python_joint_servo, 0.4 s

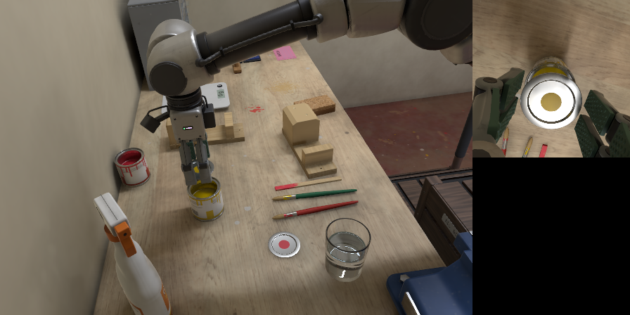R joints 93 45 59 0 75 -3, 153 -782 135, 0 0 -100, -100 0 0, 69. Camera 746 -721 608, -78 3 -62, 10 99 -9
arm.servo_j([1.626, 0.792, 1.034, -0.002, 1.312, -0.052])
arm.gripper.move(0.069)

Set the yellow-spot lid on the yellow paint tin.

arm.servo_j([1.627, 0.794, 1.040, -0.002, 1.305, -0.053])
arm.gripper.move(0.065)
